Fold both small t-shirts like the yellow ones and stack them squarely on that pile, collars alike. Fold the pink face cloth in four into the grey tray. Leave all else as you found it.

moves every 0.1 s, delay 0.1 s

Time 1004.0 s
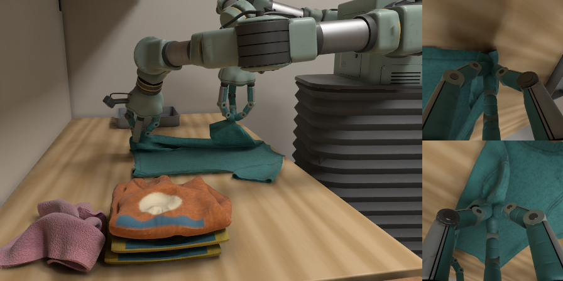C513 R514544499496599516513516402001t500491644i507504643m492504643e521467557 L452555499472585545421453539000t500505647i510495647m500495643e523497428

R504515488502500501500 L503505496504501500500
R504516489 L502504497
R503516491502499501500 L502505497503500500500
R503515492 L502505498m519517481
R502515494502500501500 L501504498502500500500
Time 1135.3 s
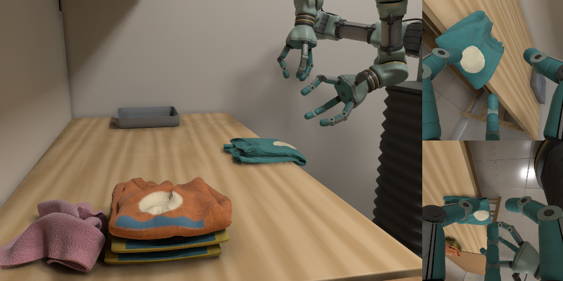C513 R566523558483596476590505457039t500473646i524514646m476514646e603481634 L567542505411543485457410493089t500553646i545474647m454474646e611450487

R501524499e499528499 L501524499e499527498
R502524499e499527499 L502524499e499527498
R501523499e499527499 L502524499e499527498
R501524499e499527499 L501525499e499527498
R501525499e499528499 L501526499e499528499
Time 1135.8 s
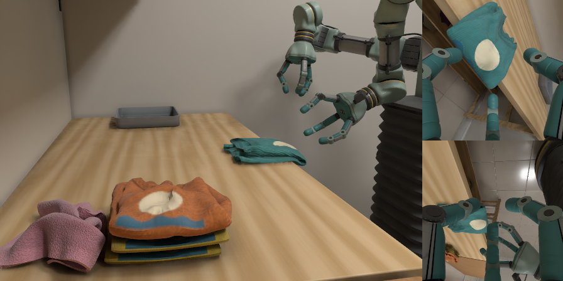C513 R566535558483596476590505457039t500473646i524514646m476514646e603493634 L567553505411543485457410493089t500553646i545474647m454474646e611462487

R501525499e499528499 L501525499e499528499
R501526499e499528500 L501525499e499528499
R501525499e500527500 L501524500e499527499
R501522500e500526500 L501523500e500525498
R502517500e500523499 L501518500e502521496
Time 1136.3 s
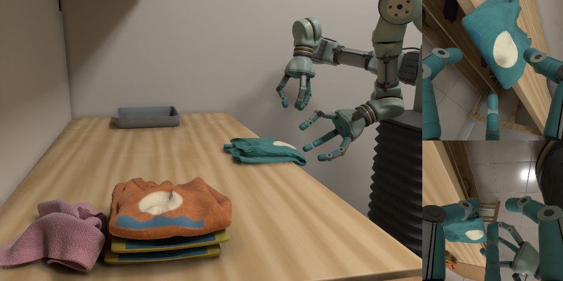C513 R566546558483596476590505457039t500473646i524514646m476514646e603504634 L567564505411543485457410493089t500553646i545474647m454474646e611473487

R501510500 L501511499
hold
L501499499
hold
hold
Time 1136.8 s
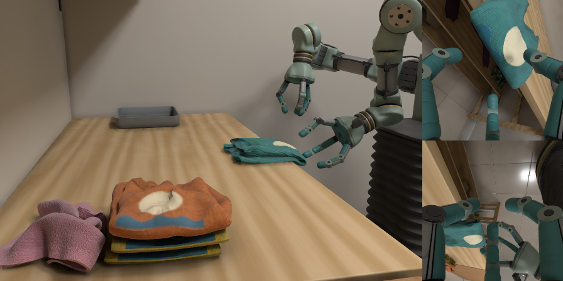C513 R566550558483596476590505457039t500473646i524514646m476514646e603510634 L567568505411543485457410493089t500553646i545474647m454474646e611478487

hold
R502499499
Lt500501500i501499500m499499500
L498500499
L495501499t500501500i502499500e500502501
L492502498t500501500e500502502
L491502498t500502500i502499500m498499500
L490501497499500501500
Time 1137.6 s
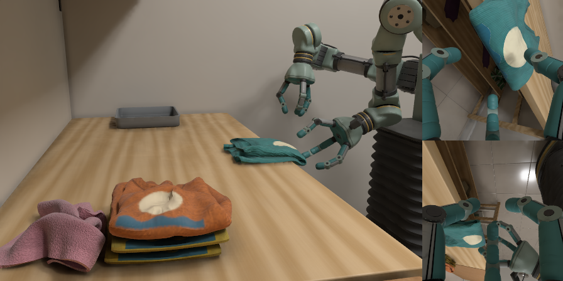C513 R566550558483596476590505457039t500473646i524514646m476514646e603510634 L565569505411543485457410493092t500554646i547473647m454473646e611478487

L488501497e497504499
L486501497t500501500e497504497
L485500497e497503495
L485500496e496504492
L485499496e496504491
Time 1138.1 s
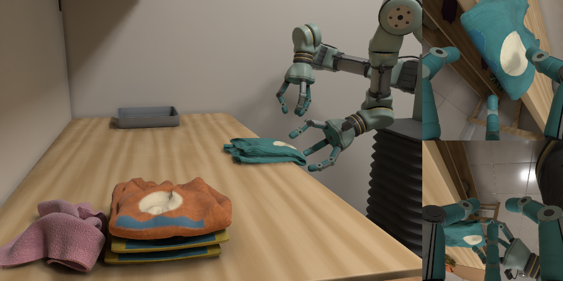C513 R566550558483596476590505457039t500473646i524514646m476514646e603510634 L560569504411542484458409493095t500556647i548472647m452472646e611479487

L485499496e495504491
L486499496
L487499496
L489499497
L490499497
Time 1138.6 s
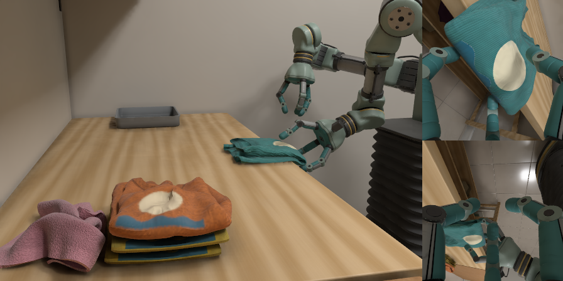C513 R566550558483596476590505457039t500473646i524514646m476514646e603510634 L553570503411542484458409493095t500556647i548472647m452472646e609480483

L492499498
L495499498
hold
hold
hold
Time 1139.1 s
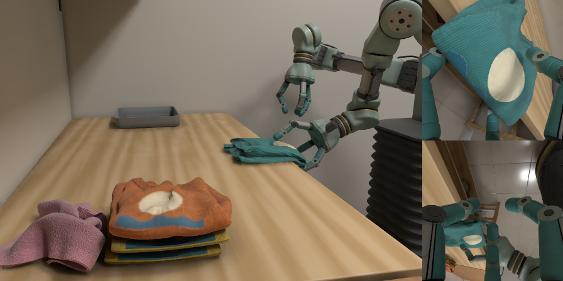C513 R566550558483596476590505457039t500473646i524514646m476514646e603510634 L549570502411542484458409493095t500556647i548472647m452472646e608481481

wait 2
L501498500t500497500i497502500m503502500
L501497500t500490500i488507500m512507500
L501496500t500495500i496502500m505503500
L501495499t500496500i496502500m504502500
L501496499t500497500i496502500m504502500
L500496499t500490499i487507498m512507498
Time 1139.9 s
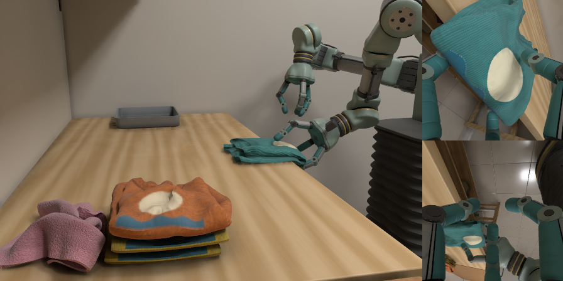C513 R566550558483596476590505457039t500473646i524514646m476514646e603510634 L549569502411542484458409493080t500549647i541476647m459476647e609481481

L500496499t500495500i497502500m503502500
Lt500496500i496503500m504503500
L501496499t500489498i487507497m513507497
Lt500495500i497502500m503502500
L501496499t500499500e498503493
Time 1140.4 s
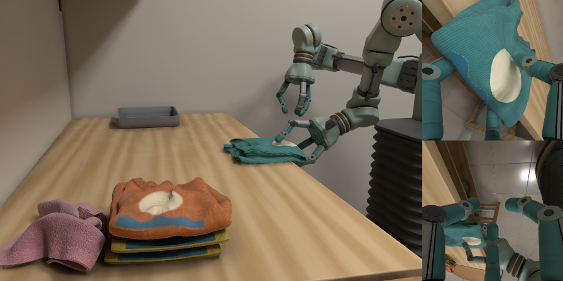C513 R566550558483596476590505457039t500473646i524514646m476514646e603510634 L549568502411542484458409493053t500537645i529483645m471483645e609480480

Lt500496500i496503500m504502500e497504492
L501497499t500498501i499500501m501500501
L501497500t500496500i495503499m505503499
L501497500t500489497i486508495m513508495
L501497500t500498500i500501500m500500501
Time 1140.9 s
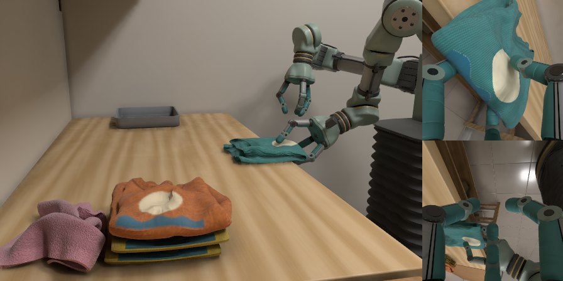C513 R566550558483596476590505457039t500473646i524514646m476514646e603510634 L549567502411542484458409493047t500533646i526485646m474485646e609480478

Lt500492498i491505497m509505497
Lt500485495i483510492m517510492
L501497499t500478491i475515486m526515486
Lt500482492i479512488
Lt500487495i486508493m514508493
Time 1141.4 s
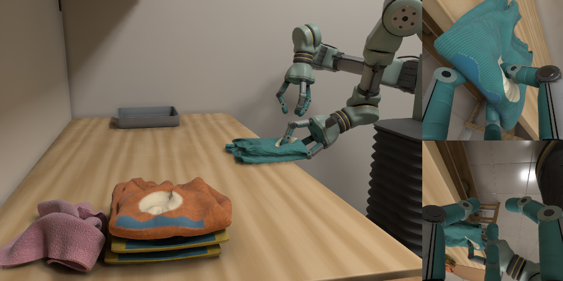C513 R566550558483596476590505457039t500473646i524514646m476514646e603510634 L549566502411542484458409493007t500516641i508496639m492495639e609480478

Lt500488496i487507494m512507494
L501498499t500486495i485508492m514508492
Lt500484493i483509490m516509490
Lt500483492i482510489m518510489
L501498500t500483491i482511488
Lt500482490i481511487m519511487
hold
L501498499
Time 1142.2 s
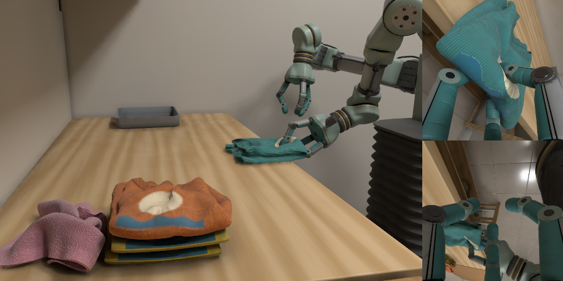C513 R566550558483596476590505457039t500473646i524514646m476514646e603510634 L549566502411542484458409493006t500515644i508495642m492495642e609479478

hold
L501498499m520511486e497504495
Le497504494
hold
hold
hold
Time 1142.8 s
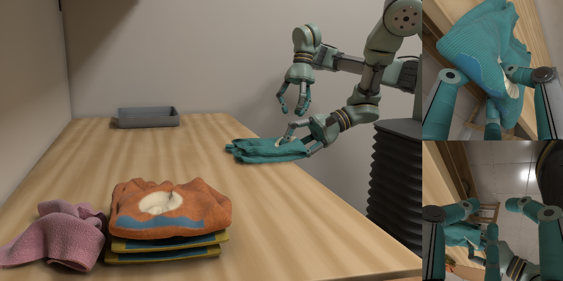C513 R566550558483596476590505457039t500473646i524514646m476514646e603510634 L549566502411542484458409493006t500515644i508495642m492495642e609480477

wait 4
L501496499501500500500
L500493499501500499500
L499490499501500498500
L498488499501500497500
L498487499501500497500
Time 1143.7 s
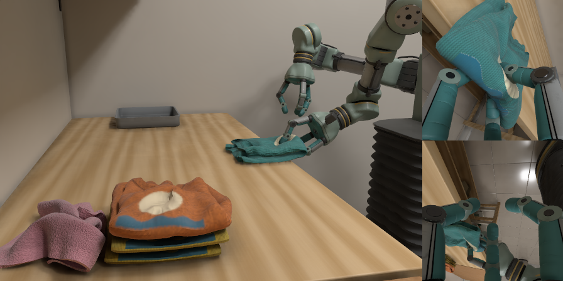C513 R566550558483596476590505457039t500473646i524514646m476514646e603510634 L549564502412544485456410492006t500515644i508495642m492495642e609478474

L498486498501500496500i480512486
L498486499501500496500
L497485498501500495500t500481490
L496484498501500495500
L495483498501500495500
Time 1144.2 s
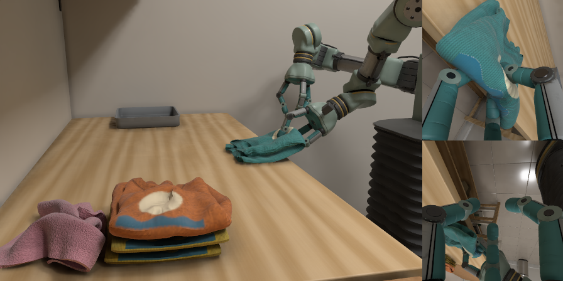C513 R566550558483596476590505457039t500473646i524514646m476514646e603510634 L547559502414549485451413492006t500515644i508495643m492495642e611475470

L494483498501500495500i480512485m520512485
L494483498501500495500
L494482498501500495500e506492490
L494483497501500495500e506492491
L494484498501500495500e506493492
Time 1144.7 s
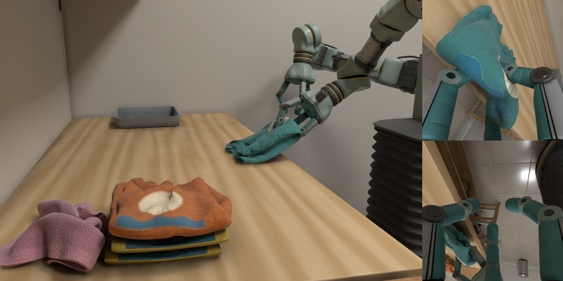C513 R566550558483596476590505457039t500473646i524514646m476514646e603510634 L545552501418556485445417491006t500515645i508495643m492495642e614471464

L494485498501500496500
L493486498501500496500
L494487498501500497500
L494488498501500497500
L495489498501500497500
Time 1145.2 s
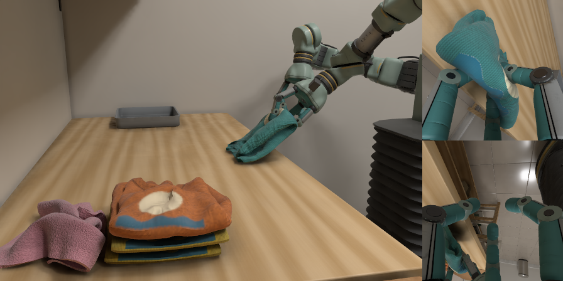C513 R566550558483596476590505457039t500473646i524514646m476514646e603510634 L542547501422561486440421490006t500515645i508495643m492495643e616468461

L495490498501500497500
L496491498501500497500
hold
L499496499
hold
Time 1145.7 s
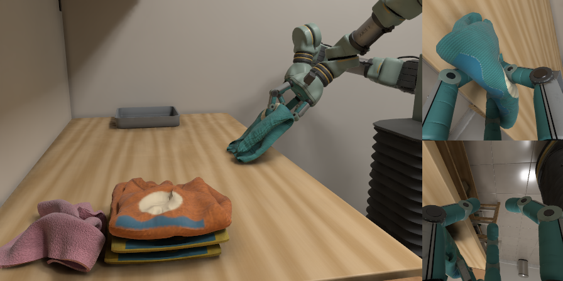C513 R566550558483596476590505457039t500473646i524514646m476514646e603510634 L540544500425564487437423489006t500515645i508495643m492495643e617467459

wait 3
R501498499 L502498499
R501494499e499496499 L502494499e499496502
R501487499e499490499 L502487499e499489502
R501479500e499481499 L501479499e499481502
R501472500e499475499 L501472500e499476500
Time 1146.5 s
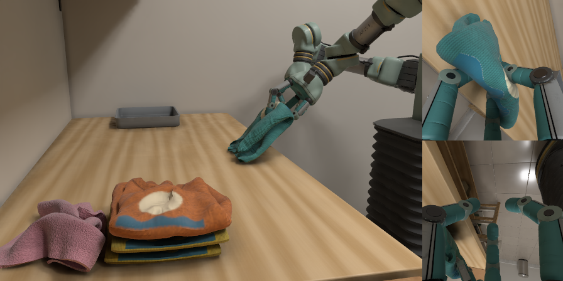C513 R566549558483596476590505457039t500473646i524514646m476514646e603509634 L539543500425564487437423489006t500515645i508495643m492495643e617466459

R501466500e499471499 L501466499e500473499
R501466499e499471498 L501466499e500473499
R501469499e499473498 L501469499e499474500
R501472499e499474499 L501472500e498475501
R501471499e499474499 L501471500e498475501
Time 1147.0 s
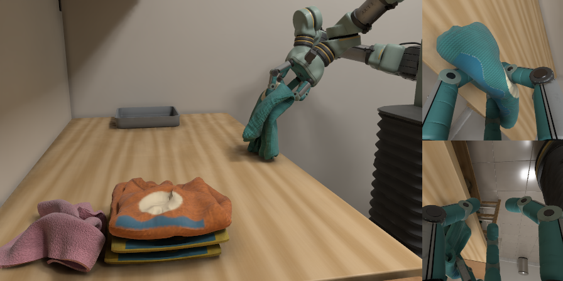C513 R566536558483596476590505457039t500473646i524514646m476514646e603497634 L539530500425564487437423489006t500515645i508495643m492495643e618454459

R501472499e499474499 L501473500e498476500
R501473499e499475499 L502473499e498476500
R502473499e499475499 L502472499e498476500
R502473500e499476499 L502473499e498476500
R502473500e499476499 L501473499e498476500
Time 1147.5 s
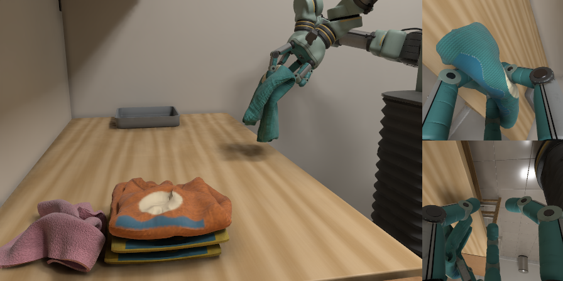C513 R566525558483596476590505457039t500473646i524514646m476514646e603486634 L539519500425564487437423489006t500515645i508495643m492495643e618443459

R501473500e499476499 L501473499e498476500
R501474499e499475499 L501474499e497477501
R501477499e499477499 L501477499e496478501
R501483499e499483500 L502483499e495483501
hold
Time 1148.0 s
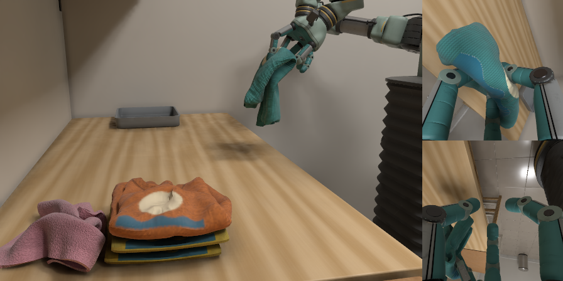C513 R566514558483596476590505457039t500473646i524514646m476514646e603475634 L539508500425564487437423489006t500515645i508495643m492495643e617432459

hold
hold
hold
hold
hold
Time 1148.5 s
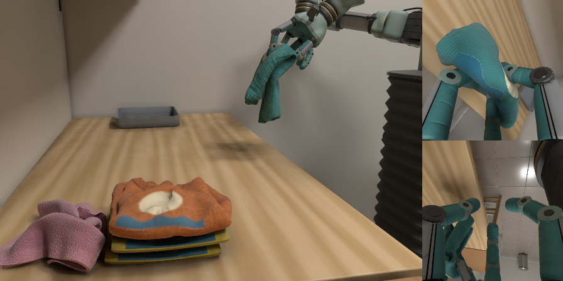C513 R566512558483596476590505457039t500473646i524514646m476514646e603472634 L539507500425564487437423489006t500515645i508495643m492495643e617429459

hold
hold
hold
hold
hold
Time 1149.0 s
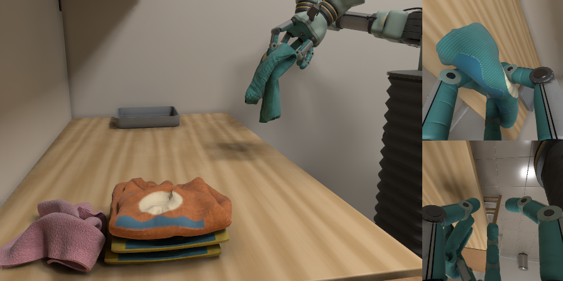C513 R566512558483596476590505457039t500473646i524514646m476514646e603472634 L539506500425564487437423489006t500515645i508495643m492495643e617429459

hold
hold
hold
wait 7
B501501500
B504505500
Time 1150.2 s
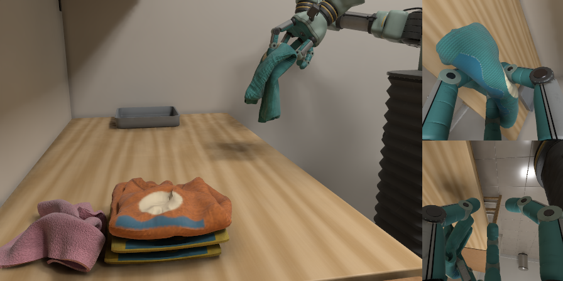C513 R566512558483596476590505457039t500473646i524514646m476514646e603472634 L539506500425564487437423489006t500515645i508495643m492495643e617429459

L501499499 B510511500
B517519500
B524527499
B530534499
B536540499
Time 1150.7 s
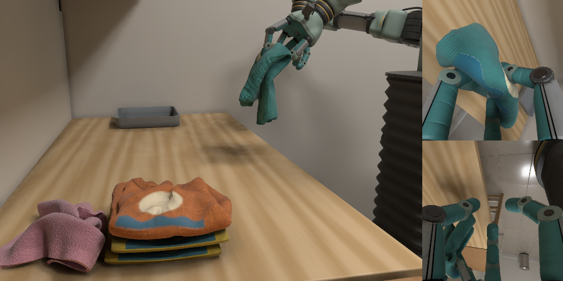C513 R560512548483596476590505457039t500473646i524514646m476514646e597472626 L533506491424564487437423489006t500515645i508495643m492495643e612430450

B540545500
B543548499
B545551499
B548553499
B549554500
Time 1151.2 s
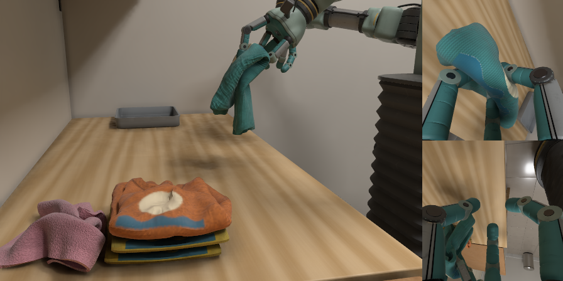C513 R541512518483596476590505456039t500473646i524514646m476514646e578472594 L514506460424564487437423489006t500515645i508495643m492495643e591429418

B548554500
B546553499
B544550499
B541546499
B537541500
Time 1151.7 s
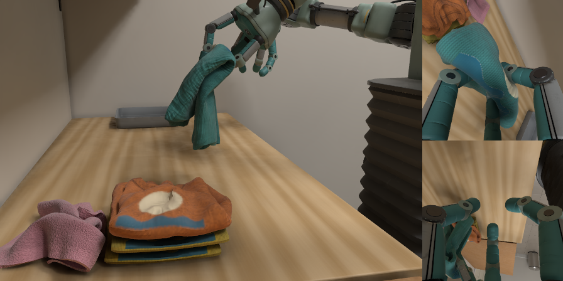C513 R524512490483596477590505456039t500473646i524514646m476514646e563472570 L497507433424564487437423489006t500515645i508495643m492495643e576429394

B532536499
B527530500
B521523500
B514515500
B507507499
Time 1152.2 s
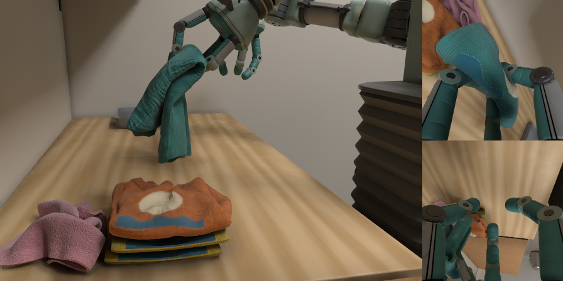C513 R512512472483596477590505456039t500473646i524514646m476514646e551472550 L485507414424564488437424489006t500515645i508495643m492495643e563429374

hold
hold
hold
hold
hold
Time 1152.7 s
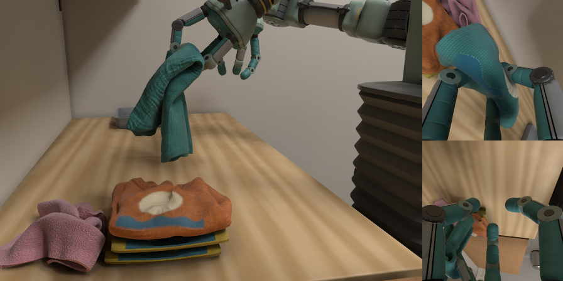C513 R512512472483596476590505456039t500473646i524514646m476514646e550472548 L485506415424564487437423489006t500515645i508495643m492495643e562429372

hold
hold
hold
hold
hold
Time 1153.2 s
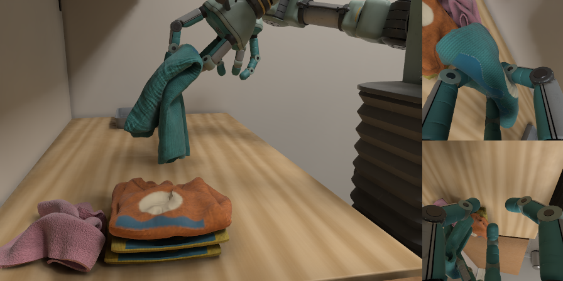C513 R512512472483596476590505456039t500473646i524514646m476514646e549472548 L485506414424564488437423489006t500515645i508495643m492495643e562429372

hold
hold
hold
hold
hold
hold
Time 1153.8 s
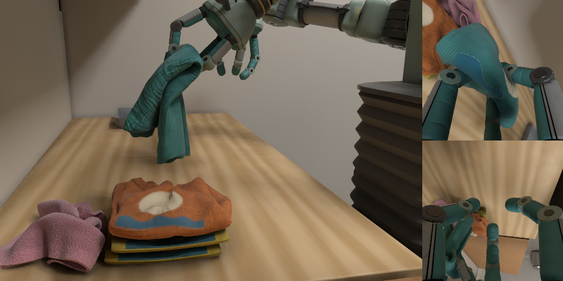C513 R512512472483596476590505456039t500473646i524514646m476514646e549472548 L485506414424564488437423489006t500515645i508495643m492495643e562429372

hold
hold
hold
hold
hold
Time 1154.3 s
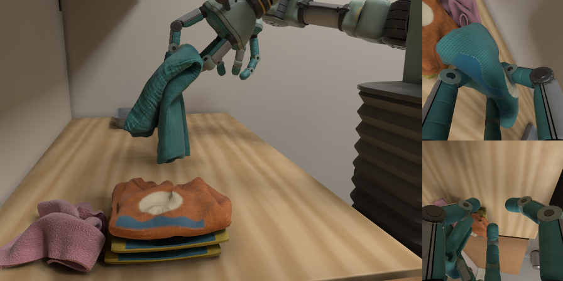C513 R512512472483596476590505456039t500473646i524514646m476514646e549472548 L485506414424564488437423489006t500515645i508495643m492495643e562429372

hold
R501499499499501500500t500499500i501500500m499501500 L501498499500502500500
R500500498t500498500i502501500m498501500 L501498498500505500500
R500500497498502500500 L500498497500507500500
R500500496497502501500t500498500m498501500 L500498497500507500500
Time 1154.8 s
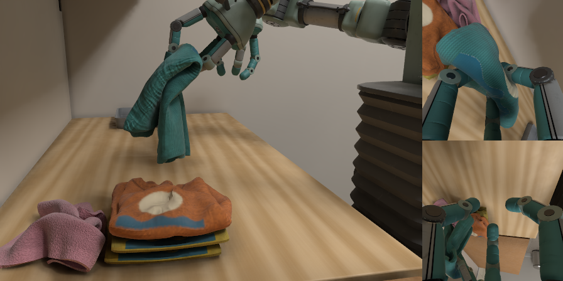C513 R512512472483595476589505455041t500472646i524514646m476514646e549473548 L485506414424564489436423491006t500515645i507495643m492495643e562429371

R500500496 L500498497500507500500
R500500496497502501500t500498500i502501500m498501500 L501498498500508500500
R499500496497502500500 L500498498500508500500m521512485
R499500496497502500500t500498500m498501500 L500498497501508500500
R499501496497502500500i501501500 L500498497501509500500t500481489
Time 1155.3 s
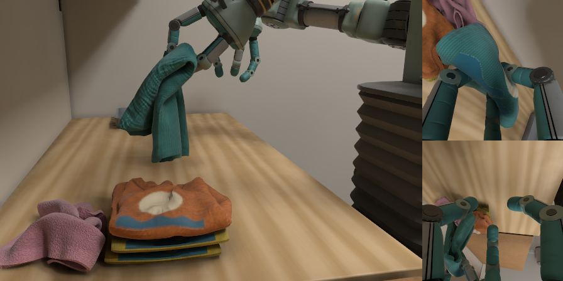C513 R511513470481594473588504453046t500469646i527516646m473516646e550474548 L484506414424564497436423498006t500515645i507495643m492495643e562430365

R499501496497502501500t500498500i502501500m498501500 L500498496500509501500
R499501495497502501500 L500497497500510501500
R499501495496502501500t500497500i502501500m498501500 L499497497500510501500i480513485
R499501495496503500500t500498500 L499497496500510500500
R499502495496503500500t500497500i503501500m498501500 L499498496500511500500
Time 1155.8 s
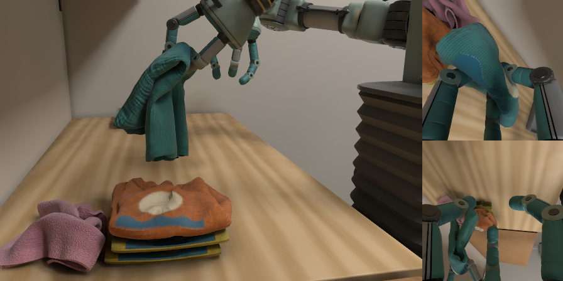C513 R510514468480593469587502450051t500466646i529517646m471517646e550476549 L483506413423564508436423506006t500515645i507495643m492495643e563432358

R498501495496503501500m498501500 L499498496500511500500
R498502495496503501500t500497500i503502500m497501500 L499498496500512500500
R498502494495503501500m498501500 L499498496500513500500
R498502494495503501500t500497500i502502500m497502500 L499498496500513500500e500513478
R497502494495503501500i502501500 L499498496501513500500e500514478
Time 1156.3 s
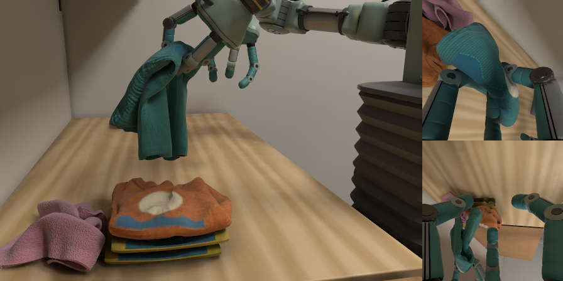C513 R509515466478591464584499446059t500462646i532519646m468518646e550478550 L482505412426564520438423517006t500515645i507495643m491495643e563434350

R497502494495503501500t500497500i503501500m497502500 L499498496501513500500e499516478
R497502493495503500500 L498498496500514500500e499517479
R498502493495503500500t500497500i503502500m497501500 L498498496500514500500e499517480
R498503493495504501500m498501500 L499499496500515500500
R497503493495504501500t500497500i503502500m497502500 L499499496500515500500
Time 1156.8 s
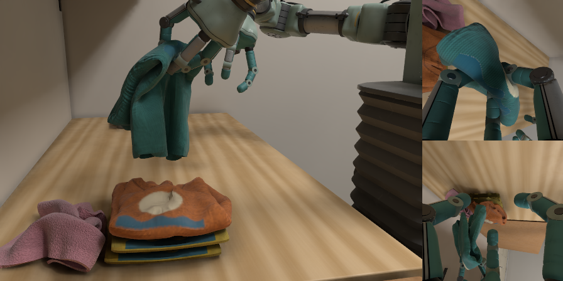C513 R507517464475588458582496443066t500459646i535520646m465520646e550481550 L481505411432564534442424529006t500515645i507495643m491495643e564440341

R497503493495504501500 L499499496500515501500e499512488
R497502493495503500500t500497500i503502500m497502500 L499498496500514501500e497520485
R497503493494503500500 L499499496501514501500
R496502493494503500500t500496500i503502500m497502500 L498498496500514500500
R496503493494503500500 L499499496500515500500
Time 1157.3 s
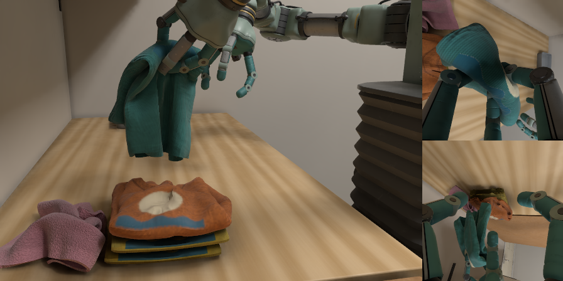C513 R505518461472584453579492439074t500455646i539523646m461523646e550484551 L480505410440564548450423540006t500515645i506495643m491496643e564445334

R496502493495503501500t500497500i503502500m497502500 L499499497500515500500
R497503493495503501500 L500500497500514501500
R497503493495503500500t500497500i503501500m497501500 L499499497500514501500
R497503493495503500500m498501500 L499499497500513501500
R497502494495503500500t500497500i503501500m497501500 L499499497500513500500
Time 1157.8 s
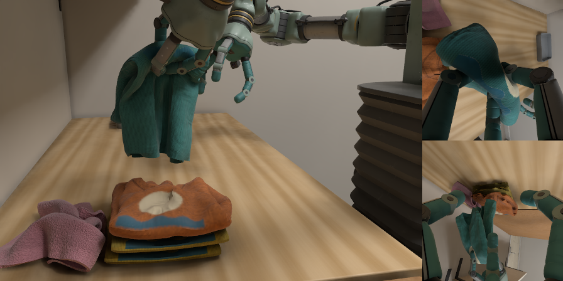C513 R503520458470580448576487436082t500451646i542525646m458525646e551487551 L479505409451564559459423549006t500515645i506495643m491496643e561458328

R497502494495503500500m498501500 L499500498500512500500
R497502494496502500500t500497500i503502500m497502500 L499500498500512500500
R497502495496502500500m498501500 L499500498500511501500
R497502495496502501500t500498500m498501500 L500499498500511501500
R498501495496502501500 L500499498500510500500
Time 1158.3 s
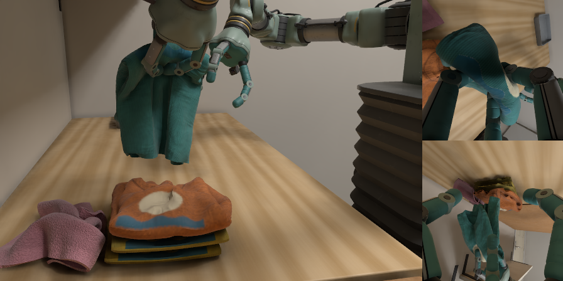C513 R501522456468576444573483434090t500447646i546526646m454526646e551490551 L478506408463564567469423556006t500515645i506495642m491496643e558467328

R498502495496502500500t500498500i502501500m498501500 L500499498500510500500i481513485
R498502495497502500500 L500499498500509500500
R497502495497502500500t500498500i502501500m498501500 L500499498500509500500
R498501495497502500500 L500500498500508500500
R498501495497502500500t500498500i502501500m498501500 L500500499500508500500
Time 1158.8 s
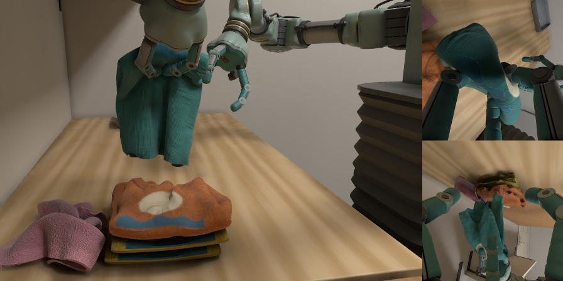C513 R499523454466573441572480433094t500445646i548527646m452527646e550492550 L478506408472564571476423560006t500515645i506495642m491496643e556470330

R498501496497502500500 L500499498500508501500
R498501496497502500500t500498500i502501500m498501500 L500499499500508501500
R498501496497502500500 L500499498500507500500
R499501496m499501500 L500499499500506500500
R500500497498501500500 L501499499500504500500
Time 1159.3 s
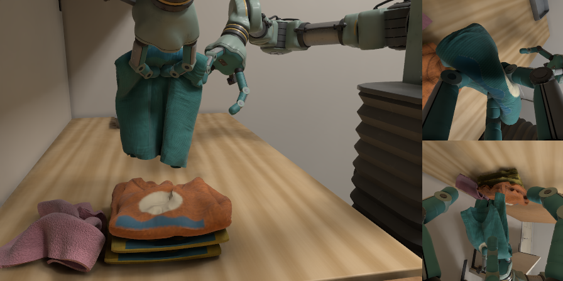C513 R497524452464571439570477432099t500442646i550528646m450528646e550493550 L478506408480564574483423562006t500515645i506495642m491496643e554472334

hold
R501498499
hold
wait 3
L501498499
hold
